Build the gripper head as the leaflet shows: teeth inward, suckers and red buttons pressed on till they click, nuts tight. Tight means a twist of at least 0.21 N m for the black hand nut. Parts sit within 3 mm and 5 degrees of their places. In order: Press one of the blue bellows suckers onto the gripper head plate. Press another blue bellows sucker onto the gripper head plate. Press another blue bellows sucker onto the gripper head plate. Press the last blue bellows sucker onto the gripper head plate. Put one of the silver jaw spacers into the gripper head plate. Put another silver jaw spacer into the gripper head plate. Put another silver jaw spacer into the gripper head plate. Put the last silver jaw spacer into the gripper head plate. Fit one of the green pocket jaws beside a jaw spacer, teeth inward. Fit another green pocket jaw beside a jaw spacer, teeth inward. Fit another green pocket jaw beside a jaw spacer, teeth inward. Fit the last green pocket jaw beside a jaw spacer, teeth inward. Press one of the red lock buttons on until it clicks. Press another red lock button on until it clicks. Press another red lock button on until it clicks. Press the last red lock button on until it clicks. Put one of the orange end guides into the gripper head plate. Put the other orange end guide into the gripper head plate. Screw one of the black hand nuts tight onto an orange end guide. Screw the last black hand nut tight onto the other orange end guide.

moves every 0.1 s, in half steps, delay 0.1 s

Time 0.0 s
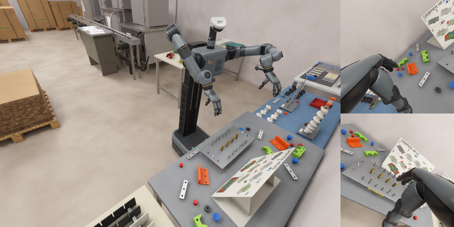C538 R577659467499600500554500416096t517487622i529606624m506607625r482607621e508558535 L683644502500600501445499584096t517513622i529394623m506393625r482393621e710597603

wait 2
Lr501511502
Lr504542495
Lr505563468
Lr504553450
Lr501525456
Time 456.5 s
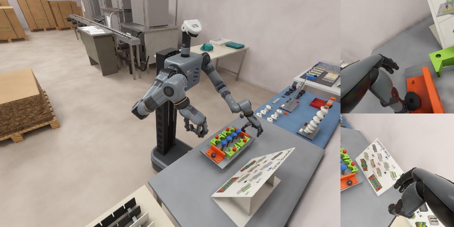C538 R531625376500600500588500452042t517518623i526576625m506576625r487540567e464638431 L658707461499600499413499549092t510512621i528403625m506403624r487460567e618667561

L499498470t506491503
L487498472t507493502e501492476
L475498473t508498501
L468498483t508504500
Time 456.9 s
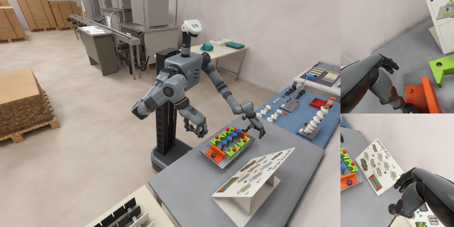C538 R531625376500600500588500452042t517518623i526576625m506576625r487540567e463638432 L658707456499600499413499549077t510496624i528403625m506403624r487460567e618665556

L468500497t508509500
R498498502 L472500513t506512499
L479500524t503515498
R502496504 L493500532t499512497
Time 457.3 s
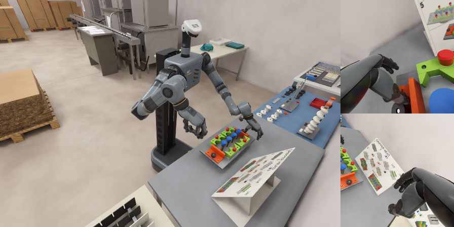C538 R530625375500600500587500451042t517518623i526576625m506576625r487540567e463638432 L651707455499600499413499549080t523500626i528403625m506403624r487460567e617667557

R504498504 L503500532t496509497
R504500502 L515500528t495506498
L524500523t494502499
L530500513t493498500
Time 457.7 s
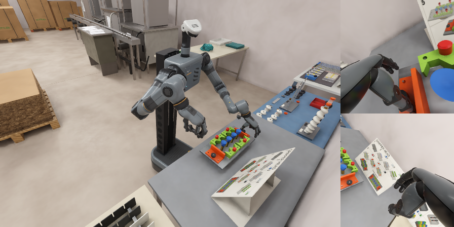C538 R530625376500600500587500451042t517518623i526576625m506576625r487540567e463638432 L652707460499600499413499549094t522513622i528403625m506403624r487460567e617668562

L532500501t493494501
L530500489t494491502
R500500498 L524500479t498489503
R498502496 L511500468t502490503
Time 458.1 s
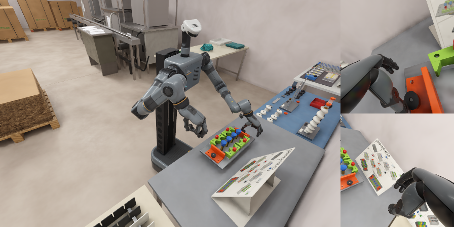C538 R531625376500600500588500452042t517518623i526576625m506576625r487540567e464638431 L658707460499600500413499549092t510512621i528403625m506403624r487460567e618667561

L499498466t505490503
L485498470t508492502
L475498475
R496500500 L468498485t509504500
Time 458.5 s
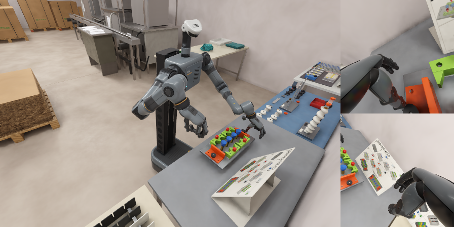C538 R531625376500600500588500452042t517518623i526576625m506576625r487540567e463638432 L657707455499600499413499549076t514495625i528403625m506403624r487460567e618666556

L468498499t507509500e498504502
L472500513t504512499
L481500524t501514498
R504496504 L493500530t497511498
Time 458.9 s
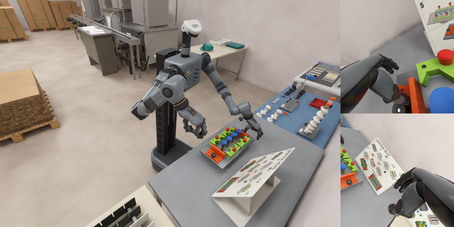C538 R530625375500600500587500451042t517518623i526576625m506576625r487540567e463638432 L651707455499600499413499549081t523500625i528403625m506403624r487460567e617667558

L503502532t495509498
L515500528
L522500522t494501499
L520500512t493497500
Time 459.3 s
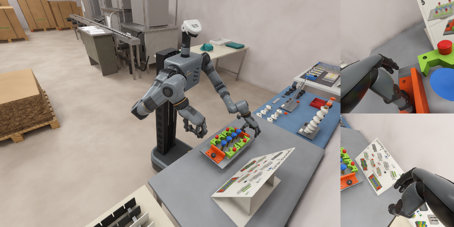C538 R530625376500600500587500451042t517518623i526576625m506576625r487540567e463638432 L652707460499600499413499549094t521514622i528403625m506403624r487460567e617668563

Lt493493501
Lt495492502
L502500498t497491502
R498500500 Lt499491502
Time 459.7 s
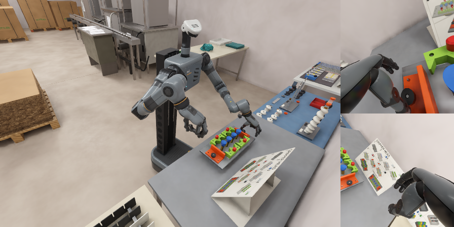C538 R531625376500600500587500452042t517518623i526576625m506576625r487540567e463638431 L653707462499600499413499549093t514512622i528403625m506403624r487460567e618668563

R498500500 Lt501490502
Lt502491502
L504500496t503491502
Lt504492502
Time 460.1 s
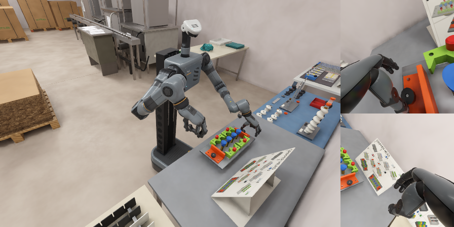C538 R530625376500600500588500452042t517518623i526576625m506576625r487540567e463638432 L653707462499600499413499549089t513508622i528403625m506403624r487460567e618668563

Lt505491503
Lt506491503
L508500494t506490503
L520500492t507490503
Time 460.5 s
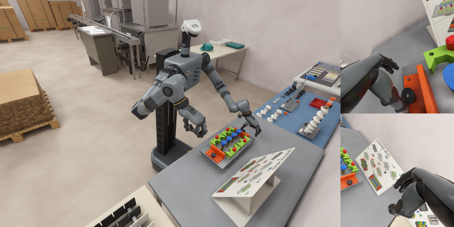C538 R530625376500600500588500452042t517518623i526576625m506576625r487540567e463638432 L654707462498600500413499549089t514509623i528403625m506403624r487460567e618668563

L526500487t507489503
L525500477t508487503
L515500468
L501500464t509492502
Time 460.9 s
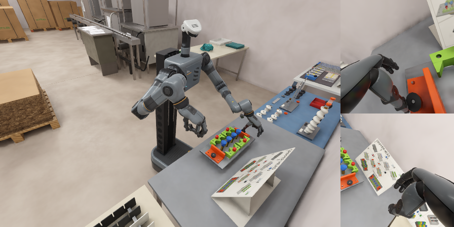C538 R531625376500600500588500452042t517518623i526576625m506576625r487540567e463638432 L658707460498600500413499550081t514501625i528403625m506403624r487460567e619666560

L489498470t508499500
L480498478t504503499
L478498490t501504499
R504498502 L478500500t496507499
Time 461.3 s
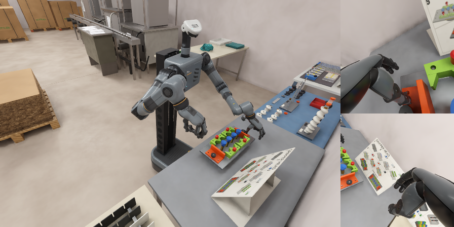C538 R530625375500600500587500451042t517518623i526576625m506576625r487540567e463638432 L655707454499600499413499549079t523498625i528403625m506403624r487460567e618666555

L480500510t495505499
R502500500 L480500518t493507498
R500500502 L487500526t492508498
L497500532t491509497
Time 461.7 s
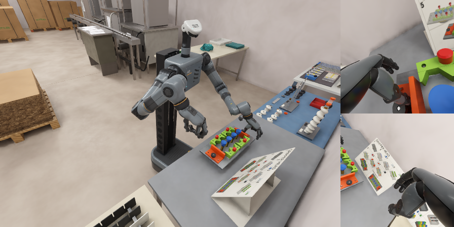C538 R530625375500600500587500451042t517518623i526576625m506576625r487540567e463638432 L651707455499600499413499549080t522499625i528403625m506403624r487460567e616668558

L511500534t491507498e509500528
L523502531t490503498
L532502519t492498500
L536500509t495495501
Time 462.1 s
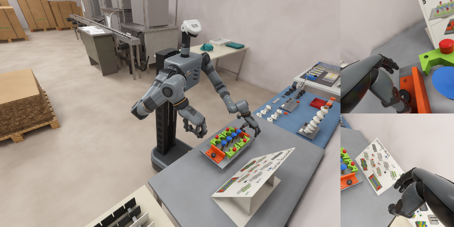C538 R530625376500600500587500451042t517518623i526576625m506576625r487540567e463638431 L652707461499600499413499549092t514511622i528403625m506403624r487460567e618668563

R500502498 L536500495t498494501
R496502498 L532500483t502495501
L519498472t505497501
L505496464t505499501
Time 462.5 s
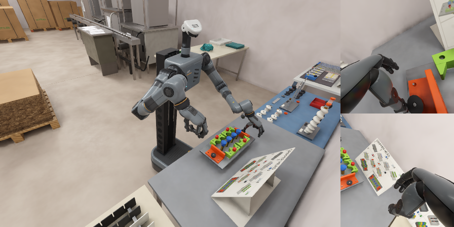C538 R531625376500600500588500452042t517518623i526576625m506576625r487540567e463638432 L660707459499600499413499549085t513505623i528403625m506403624r487460567e619666559

L491498464
L475498467t505500501
L464500481
L460500495
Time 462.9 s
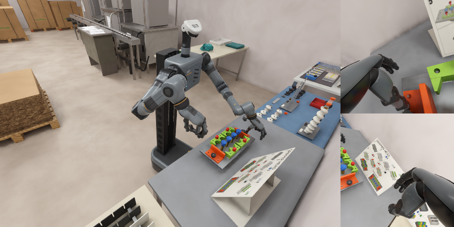C538 R530625375500600500587500452042t517518623i526576625m506576625r487540567e463638432 L656707452499600499413499549084t517503624i528403625m506403624r487460567e618665554

L464500511t500501500
L469498525
R502498502 L481500526e499508524
Le504500512
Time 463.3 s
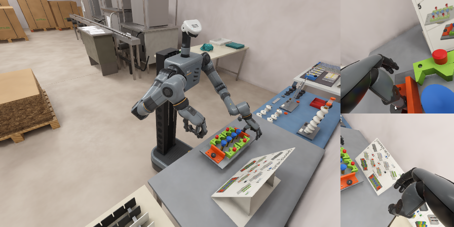C538 R530625376500600500587500451042t517518623i526576625m506576625r487540567e463638432 L649707455499600499413500549085t518504624i528403625m506403624r487460567e616668558

hold
L500500500
Lt499501500m500501501
L494500510500494500500t499495500i499505500m500507501
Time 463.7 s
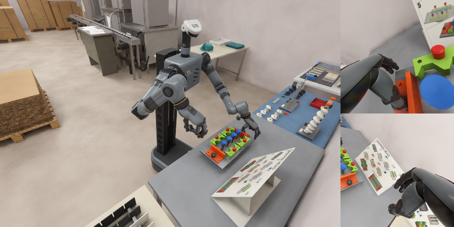C538 R530625376500600500587500452042t517518623i526576625m506576625r487540567e463638432 L649707456499600499413499549085t517505624i528403625m506403624r487460567e616668558

L488500522500488500500t500489500i499511500m500512500
L481500528500484500500i499511500m500511500
L479500530502482500500t500492499i499510499m500511499
R498500500 L481500524502480500500t500491500i499510500m500505500
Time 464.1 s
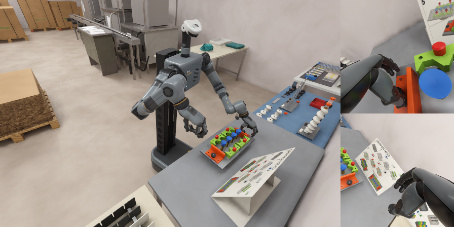C538 R530625376500600500587500452042t517518623i526576625m506576625r487540567e463638432 L646707460499600499409499541064t517495624i527413625m506414625r487460567e614671561

L486500520500480500500t500491500i500505500m500505500
L492498512500482500500t500497500i500504500m500504500
L498500506502482500500t500498500i500502500
L500500500502486500500t500501500i500501500m500501500
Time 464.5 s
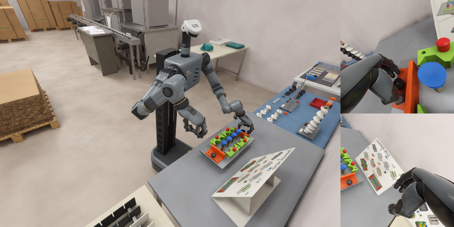C538 R530625376500600500587500452042t517518623i526576625m506576625r487540567e463638432 L643707464499600499404499527050t517487624i526421625m506421625r487460567e611672560

L500500498500494500500t500493499i500504500m500503499r500500499
L500500500t500498500i500501500m500501500r500499500
Lt500495500i500503500m500503500
L500500502t499500500i500501500m500500501r500500501
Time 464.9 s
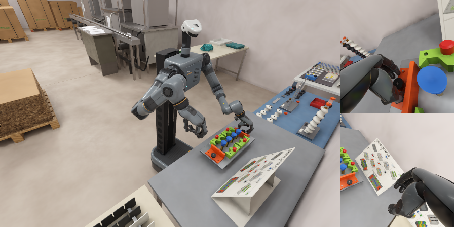C538 R530625376500600500587500452042t517518623i526576625m506576625r487540567e463638432 L643707464499600499403499523042t517483624i526424625m506424625r487459567e610672559

Lt500495500i500505500m500505500
Li500505500m500505500
Lt500495500i500505500m500505500
Lt500496500i500505500m500505500
Lt500496500i500505500m500505500
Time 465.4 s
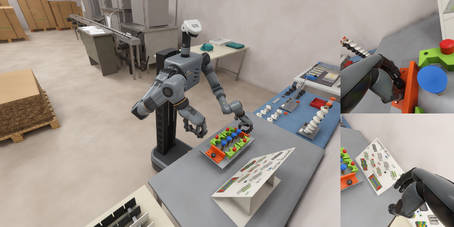C538 R530625376500600500587500452042t517518623i526576625m506576625r487540567e463638432 L643707464499600499403499523033t517479624i526429625m506429625r487460567e611672559

Lt500496500i500505500m500505500
Lt500501500i500505500m500505500
Lt500501500i500505500m500505500
Li500501500m500505500
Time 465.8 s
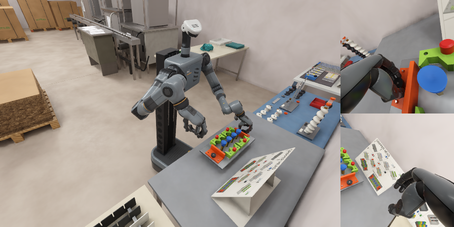C538 R530625376500600500587500452042t517518623i526576625m506576625r487540567e463638432 L643707464499600499403499523027t517478624i525435625m506435625r487460567e611672559

R502500500 L500500502t500492499i500504499m500503499r500500499
R500498500 L498500500t502479495i499509497m500507496r500500497
L498500500t502475493i499512496m500509495
L500500500500520500500r500500497
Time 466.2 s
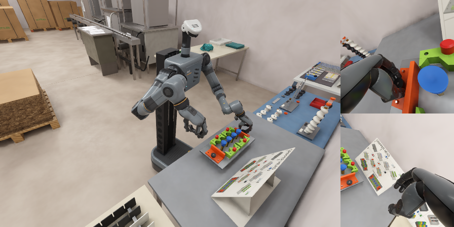C538 R530625376500600500587500452042t517518623i526576625m506576625r487540567e463638432 L643707464499600499403499523023t516475623i525436625m506437624r487460565e610672559

L500500498500550500500i499513496m500510496r500500497e527490543
R500500502 L500498498498568500500r500500497
L500498498498574500500t503474492i499514496m500511496r500500497
L500498498498576500500t504471491i499516495m500513495r500500497
